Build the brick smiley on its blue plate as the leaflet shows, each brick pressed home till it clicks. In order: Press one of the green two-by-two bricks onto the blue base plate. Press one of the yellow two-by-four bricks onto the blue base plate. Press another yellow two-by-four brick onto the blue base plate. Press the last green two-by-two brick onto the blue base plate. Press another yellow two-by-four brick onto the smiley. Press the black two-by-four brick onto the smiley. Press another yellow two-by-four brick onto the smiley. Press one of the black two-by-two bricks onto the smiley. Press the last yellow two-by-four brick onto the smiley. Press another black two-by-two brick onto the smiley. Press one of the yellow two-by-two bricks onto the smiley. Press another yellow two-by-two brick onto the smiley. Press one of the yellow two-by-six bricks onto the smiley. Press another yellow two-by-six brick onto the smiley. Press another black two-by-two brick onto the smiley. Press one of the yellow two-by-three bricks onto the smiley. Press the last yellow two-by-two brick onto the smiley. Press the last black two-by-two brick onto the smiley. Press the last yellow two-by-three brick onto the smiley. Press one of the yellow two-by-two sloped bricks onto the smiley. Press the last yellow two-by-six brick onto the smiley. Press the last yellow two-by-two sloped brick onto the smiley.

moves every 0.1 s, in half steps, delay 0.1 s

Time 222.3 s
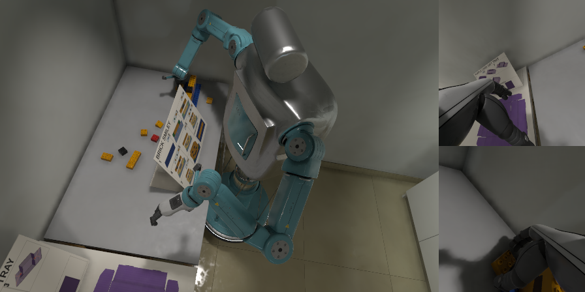C556 R471801553500600500497500600065t515506625i521586626m504586626e508692545 L485729332500600500594499535096t515512623i521394624m504394625e564714307

R502512500t500504500i500495500m500495500
Rt500504500i500495500m500494500
Rt500504500i500495500m500494500
Rt500504500i500495500m500494500
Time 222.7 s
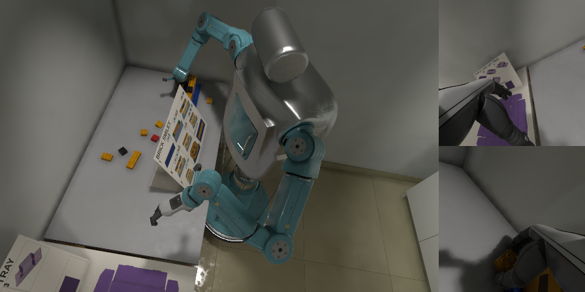C556 R472803553500600500497500600054t515511625i521580626m504579626e507694544 L485729332500600500594499535096t515512623i521394624m504394625e564714307

Rt500504500i500495500m500494500
Rt500504500i500498500m500494500
Rt500499500i499500500m500494500
Rt500501500i500499500m500499500
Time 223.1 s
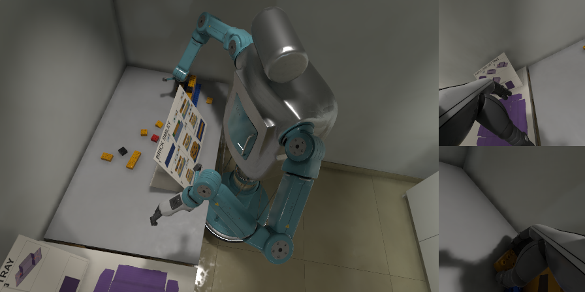C556 R472803553500600500497500600047t515513625i521577626m504572626e507694544 L485729332500600500594499535096t515512623i521394624m504394625e564714307

Rt500507499i500495499m500498498
Rt500515498i500491498m500497498
R498488500t501518497i500489498m500495498
R498466498
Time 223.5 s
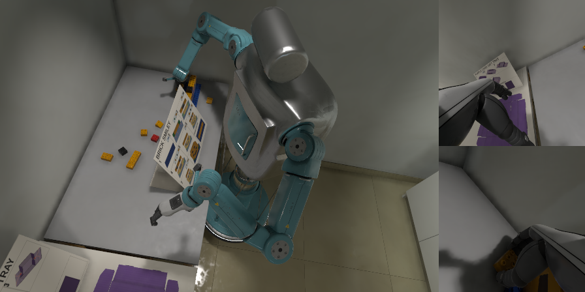C556 R472803553500600500497500600045t515514624i521575625m504572625e507694544 L485729332500600500594499535096t515512623i521394624m504394625e564714307

R490454496t501517498i499489499m500493499
R481458495500496502500
R465468492500492502500i499488498
R443476488500490500500
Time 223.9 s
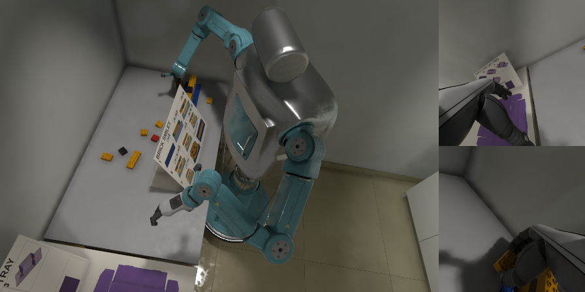C556 R469795552499600500495500600044t515514624i521575626m504571626e508688546 L485729332500600500594499535096t515512623i521394624m504394625e564714307

R429482486500490500500
R428488483500488500500
R438496485500490500500
R455506490500492500500
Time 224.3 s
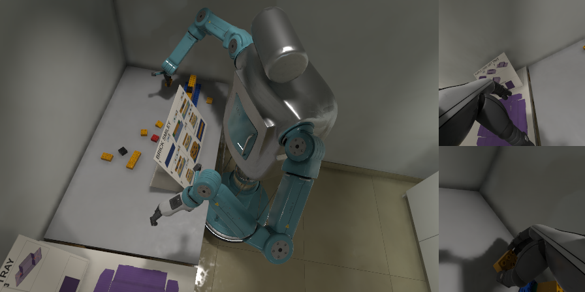C556 R455791549500600500487500599044t515514624i521575625m504571626e505690545 L485729332500600500594499535096t515512623i521394624m504394625e564714307

R472510495
hold
R498502500500498502500
R500500500
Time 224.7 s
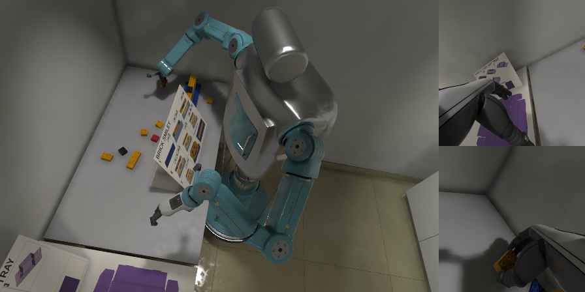C556 R450793548499600499484500599044t515514624i521575625m504571626e503694542 L485729332500600500594499535096t515512623i521394624m504394625e564714307

hold
R500504500
R500526500
R500546500
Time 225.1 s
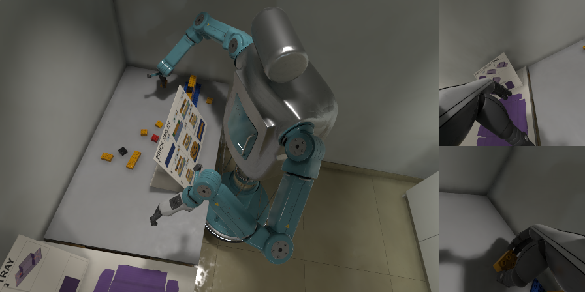C556 R450793548499600499484500599044t515514624i521575625m504571626e503694542 L485729332500600500594499535096t515512623i521394624m504394625e564714307

R500548500
R502538500
R502524498t502518497i500490498
R500512500
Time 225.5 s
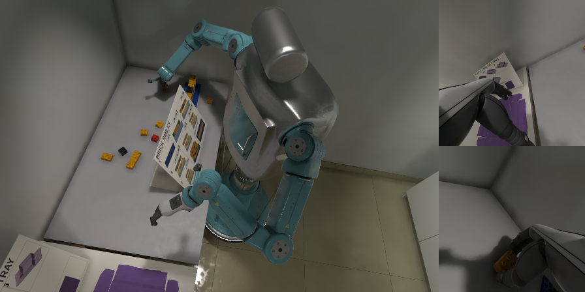C556 R450803548499600499484501599044t515514624i521575625m504571626e503701539 L485729332500600500594499535096t515512623i521394624m504394625e564714307

R500504502
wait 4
R500502498
hold
hold
